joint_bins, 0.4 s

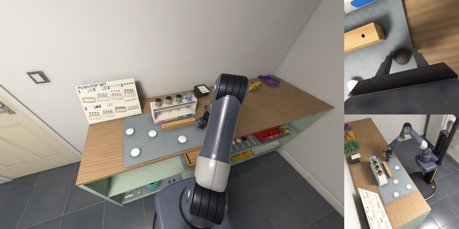R joints 33 52 88 18 29 -49, 507 -254 27, 27 0 -96, 1 -100 0, 60. Torso joints 576. Base. Head -17 46. Camera 19 129 744, 67 -20 -72, -28 -96 0

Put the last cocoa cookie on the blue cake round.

128 128 128 128 128 128 96 128 128 128 128 128 128
